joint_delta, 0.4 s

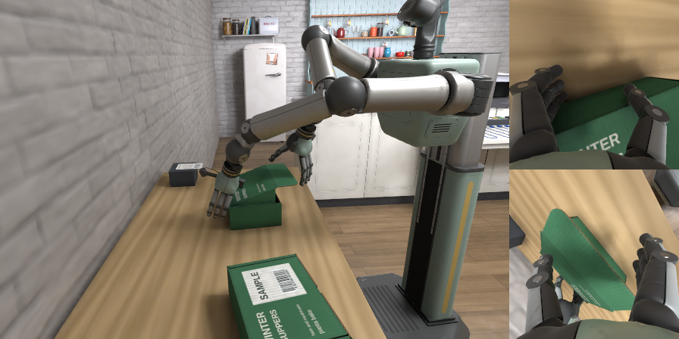R joints 121 -8 -122 102 -72 13 52, 500 -23 150, 27 -32 -91, -71 58 -41, 126, tips 0 -75 145, 23 73 146, 0 74 147, -23 72 147. L joints 95 8 -127 54 -33 22 -131, 757 31 59, 28 -35 -89, -26 -92 28, 92, tips 0 56 145, 23 -54 147, 0 -54 146, -23 -51 147. Torso joints 689. Base. Camera 752 1047 541, -11 -94 -34, -99 13 -3

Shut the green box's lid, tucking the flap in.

R509493506499487524525500t500500500i500501500m500500500r500502499 L498505503506504493504499t500499500i500500500m500500501r500498500 B500500500
